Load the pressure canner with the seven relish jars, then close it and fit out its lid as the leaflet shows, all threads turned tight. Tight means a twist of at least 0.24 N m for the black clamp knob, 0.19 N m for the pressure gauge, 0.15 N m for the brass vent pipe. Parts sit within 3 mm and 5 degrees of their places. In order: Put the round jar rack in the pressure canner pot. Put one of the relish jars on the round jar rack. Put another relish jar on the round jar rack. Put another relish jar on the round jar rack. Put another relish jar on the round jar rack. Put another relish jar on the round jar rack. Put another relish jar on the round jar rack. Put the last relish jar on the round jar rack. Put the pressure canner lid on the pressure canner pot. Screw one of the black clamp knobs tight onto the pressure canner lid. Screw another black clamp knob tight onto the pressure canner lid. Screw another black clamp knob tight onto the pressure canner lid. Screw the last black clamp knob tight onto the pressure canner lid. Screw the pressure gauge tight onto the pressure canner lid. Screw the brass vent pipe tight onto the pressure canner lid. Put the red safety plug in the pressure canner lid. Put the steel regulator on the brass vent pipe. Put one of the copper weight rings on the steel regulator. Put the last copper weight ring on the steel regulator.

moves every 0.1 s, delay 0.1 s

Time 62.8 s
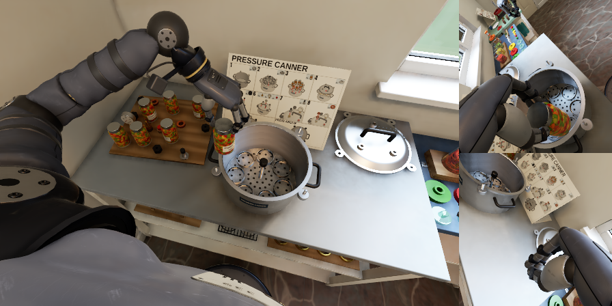C557 R625609287499600500458500591000t514541623i523549625m506550625r490542560l479540554e627584193 L499600339500600500404500527038t515481624i524428626m506427625r490457556l478458551e407579323 E525557

R500500500
hold
L502499499
hold
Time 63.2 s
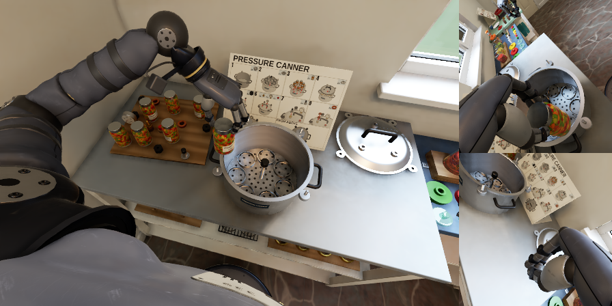C557 R625609288499600500458500591000t514541623i523549625m506550625r490542560l479540554e627584193 L499600339500600500404500527038t515481624i524428626m506427625r490457556l478458551e407579323 E525557

hold
hold
L504504502500502500500
L510509505500504500500
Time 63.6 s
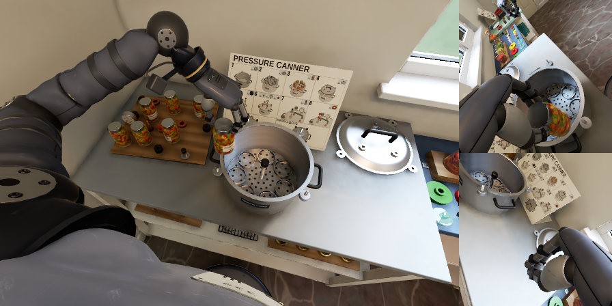C557 R625608288499600500458500591000t514541623i523549625m506550625r490542560l479540554e628584193 L500601339500600500404500528038t515481624i524428626m506427625r490457556l478458551e408579323 E525557

L518517510500507500500
L524524515500510500500
L530532519500514500500
L534537522500516500500
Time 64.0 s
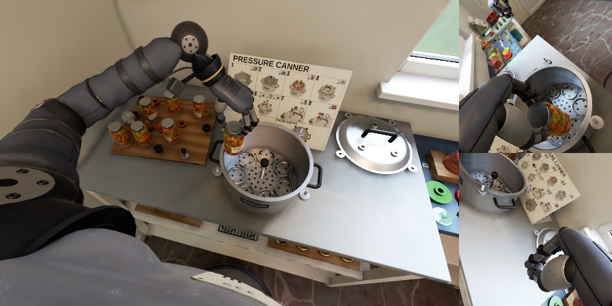C557 R625608288499600500458500591000t514541623i523549625m506550625r490542560l479540554e628584193 L507609344500600500408500539038t515481624i524428626m506427625r490457556l478458551e416584326 E525557

L537539522501516500500
L538540522501516500500
L537539522501517500500
L535538522501516500500
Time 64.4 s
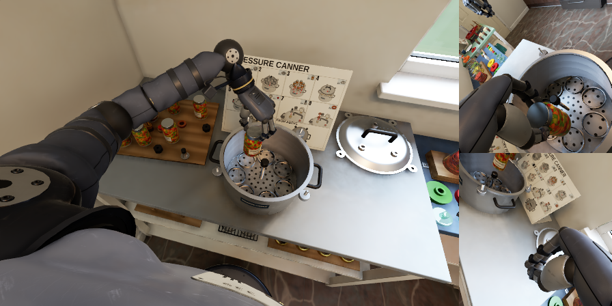C557 R625608288499600500458500591000t514541623i523549625m506550625r490542560l479540554e628584193 L523627354500600499420500560038t515481624i524428626m506427625r490457556l478458551e437590331 E525557

L531533520501514500500
L525527516501511500500
L517519511501508500500
L509513506501505500500
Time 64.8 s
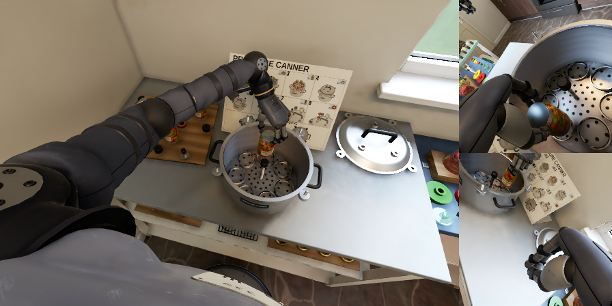C557 R625609287499600500458500591000t514541623i523549625m506550625r490542560l479540554e627584192 L535641361499600500433500574038t515481624i524428626m506427625r490457556l478458551e460590333 E525557

L503506503
L500501501
hold
hold
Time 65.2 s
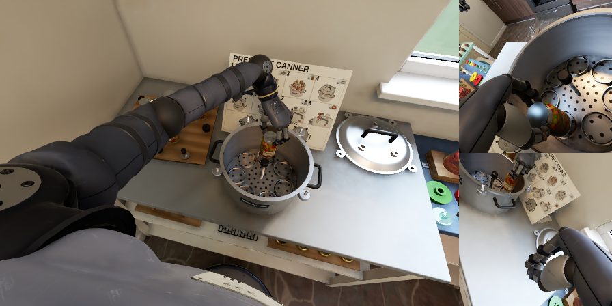C557 R625608288499600500458500591000t514541623i523549625m506550625r490542560l479540554e628584193 L537643363499600500435499576038t515481624i524428626m506427625r490457556l478458551e466589333 E525557

hold
L501506499
L501513499499500500500t501471492i498515496m501514495
L501515499
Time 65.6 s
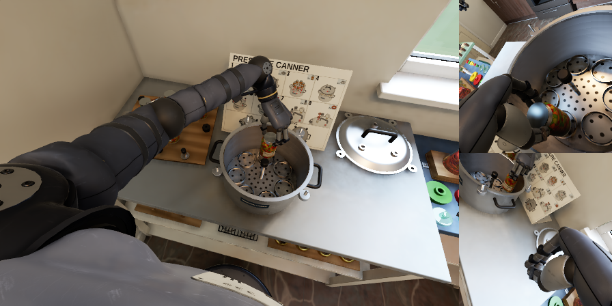C557 R625608288499600500458500591000t514541623i523549625m506550625r490542560l479540554e627584193 L537645363499600500435499576038t515481624i524428626m506427625r490457556l478458551e466589333 E525557

L500513499
L500511499
L500509499
L500505500
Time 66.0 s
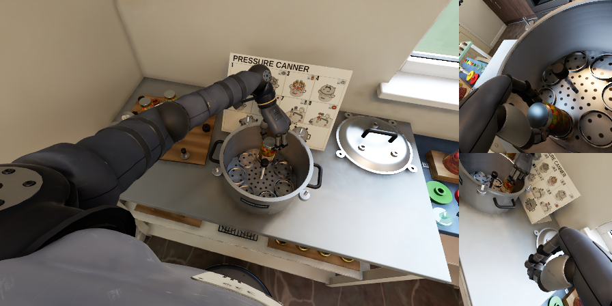C557 R625608288499600500458500591000t514541623i523549625m506550625r490542560l479540554e627584193 L537651362499600499435500576038t514481624i524428625m507427625r490457556l478458551e469591331 E525557

hold
hold
Lt504471492
hold
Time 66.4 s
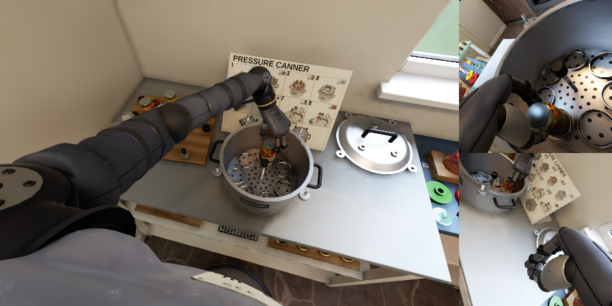C557 R625608288499600500458500591000t514541623i523549625m506550625r490542560l479540554e627584193 L537652362499600500435500576038t514481624i524428625m507427625r490457556l478458551e469591331 E525557

hold
Lt501485497i499508498m499507498
L500500500t499500500i500501500m500500501
Lt499501500i500499500m500498500
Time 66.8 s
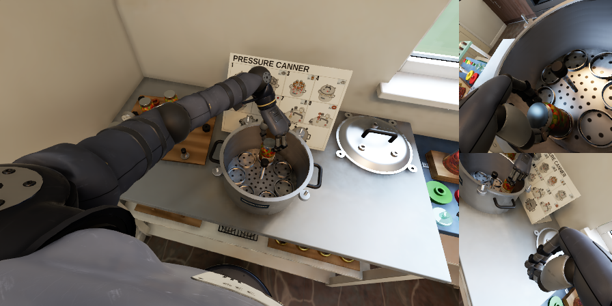C557 R625608288499600500458500591000t514541623i523549625m506550625r490542560l479540554e627584193 L537652363499600500435500576040t514482624i524428625m507427626r490457556l478458551e469591331 E525557

Lt500502500i500497500m501497500
Lt500502500i500496500m500496500
Lt500506500i500492500m500493500r500501502l500501501
Lt501507500i500492500m499493500r500503503l501502505
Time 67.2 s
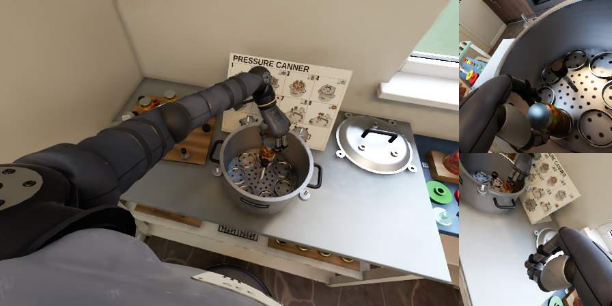C557 R625608288499600500458500591000t514541623i523549625m506550625r490542560l479540554e628584193 L537652363499600500435500576049t514486625i524423626m507422626r490457556l478458551e470591331 E525557

Lt501505500r500502506l500501504
Lt501501500r500501504l501502504
Ll500501504
Lr500500502l501501504
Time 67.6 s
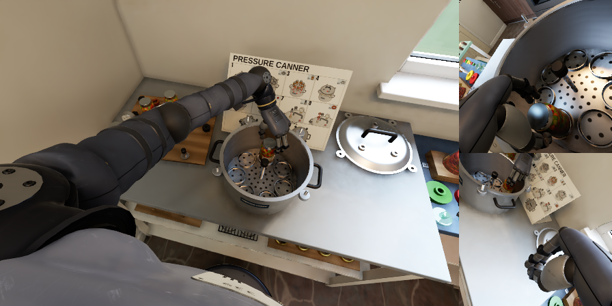C557 R625608288499600500458500591000t514541623i523549625m506550625r490542560l479540554e628584193 L537652363499600500435500576058t515490625i524417626m506417626r490460561l479461556e470591331 E525557

Lr500500502
Lr500500502
Lr500500502l500500501
Lr500500502
L499494500r500500502
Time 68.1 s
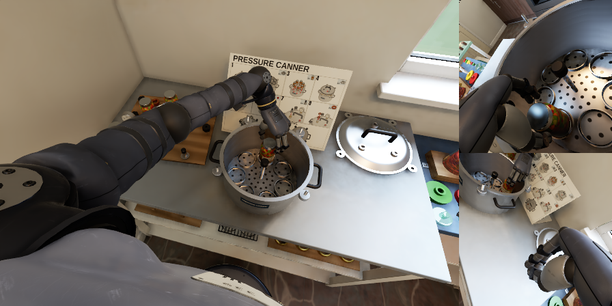C557 R625608288499600500458500591000t514541623i523549625m506550625r490542560l479540554e628584193 L537652363499600500435500576058t515490625i524417626m506417626r490460565l479461559e470591331 E525557

L499483500
L495469501500498500500
L489456501500494500500e471491509
L474457503500487500500
